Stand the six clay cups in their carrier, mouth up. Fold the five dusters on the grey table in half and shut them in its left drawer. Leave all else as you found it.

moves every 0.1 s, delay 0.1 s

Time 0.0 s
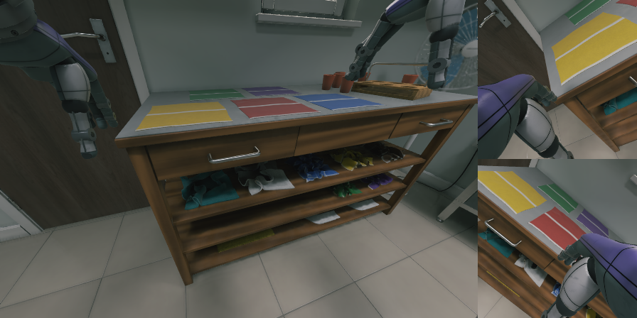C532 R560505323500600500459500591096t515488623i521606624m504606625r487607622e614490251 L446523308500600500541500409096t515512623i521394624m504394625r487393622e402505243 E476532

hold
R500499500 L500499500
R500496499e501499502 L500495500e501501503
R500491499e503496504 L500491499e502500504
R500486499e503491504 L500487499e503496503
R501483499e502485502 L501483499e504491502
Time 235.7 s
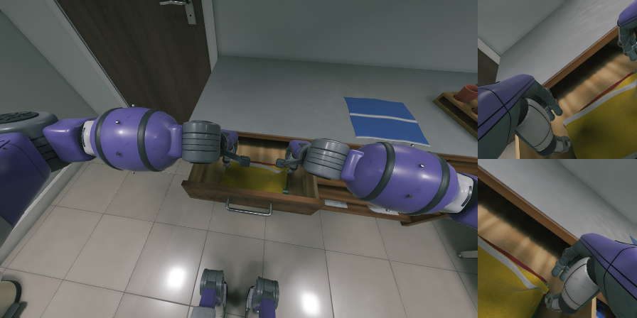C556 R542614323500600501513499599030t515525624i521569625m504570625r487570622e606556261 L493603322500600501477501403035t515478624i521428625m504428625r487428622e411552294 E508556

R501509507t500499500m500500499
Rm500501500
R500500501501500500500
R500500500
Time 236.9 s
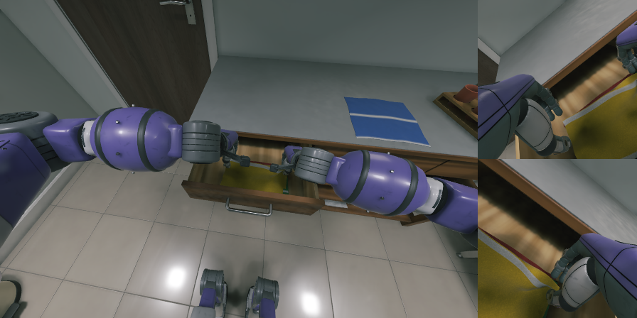C556 R541623325500600501515499599018t515532623i521564624m504565625r487566622e603561262 L493603322500600501477501403035t515478624i521428625m504428625r487428622e411552294 E508556

R500510499t501512497i499493499m500497499
R500509499t500500501i500501500m500500501
R500509500t499493502i500503501m500501501
R500509500t499490502
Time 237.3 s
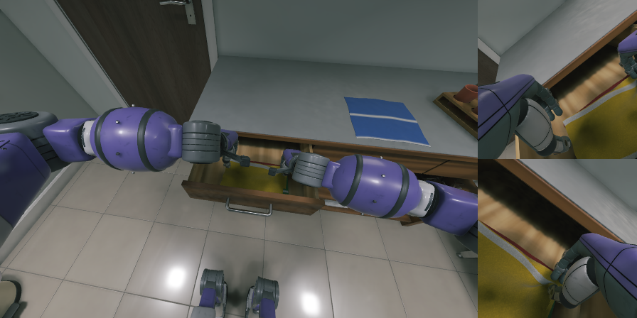C556 R541627324500600501515499599013t515536623i521562624m504564625r487565622e602562261 L493603322500600501477501403035t515478624i521428625m504428625r487428622e411552294 E508556

R500506500
hold
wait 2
Rt500501500r500495500
Rt501509498i500495499m500497499r500494500
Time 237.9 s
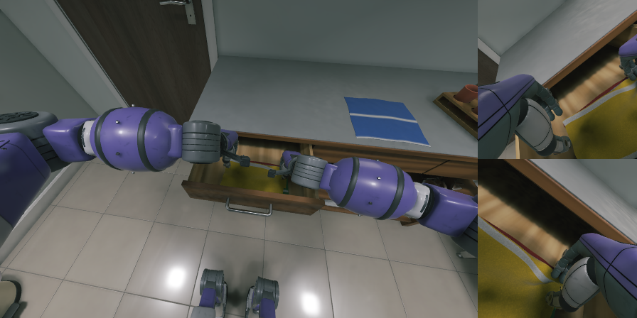C556 R541629324500600501515499599022t515528624i521565625m504565625r487565622e601563261 L493603322500600501477501403035t515478624i521428625m504428625r487428622e411552294 E508556

Rt500502500i500498500m500498500r500498500
Rt501504499i500497499r500498500
Rt501514496i500492498m500496499r500498500
Rt500499500i500500501m500499500r500499500
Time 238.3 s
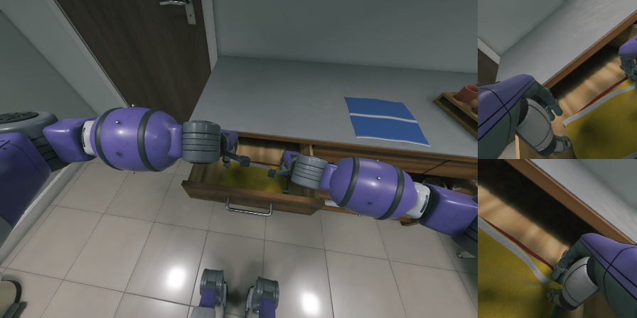C556 R541629324500600501515499599015t515533623i521562625m504563625r487561622e601563261 L493603322500600501477501403035t515478624i521428625m504428625r487428622e411552294 E508556

Rt500506498i500496499m500497499r500497500
Rt499492503i500503501m500501501r500502500
Rt500503500i500498499m500499500r500497500
Rt500495502i500501501m500499501r500497500
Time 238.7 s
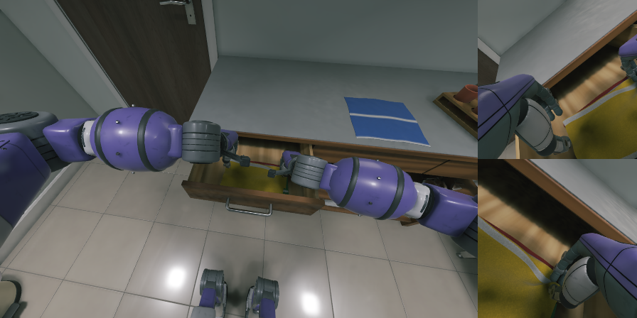C556 R541629324500600501515499599006t515538622i521558624m504560625r487559622e601563261 L493603322500600501477501403035t515478624i521428625m504428625r487428622e411552294 E508556

Rt500502501i500498501m500495500r500494500
Ri500498501r500494500
Rt500503500i500495500m500495500r500494500
Rt500504500i500494500m500495500r500494500
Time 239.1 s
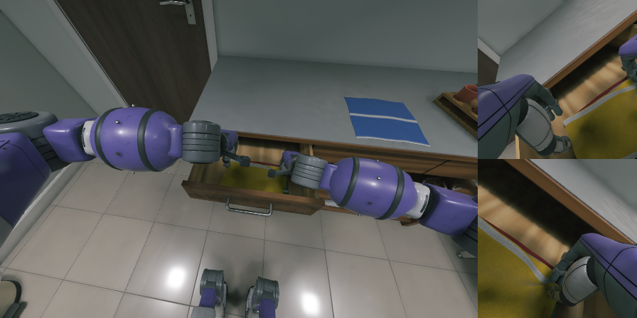C556 R541629324500600501515499599005t515537624i521557626m504557625r487554622e601563261 L493603322500600501477501403035t515478624i521428625m504428625r487428622e411552294 E508556

Rt500504500i500494500m500495500r500495500
Rt500504500i500494499m500495500
Rt500505500i500494498m500495500
Rt500506500m500496500
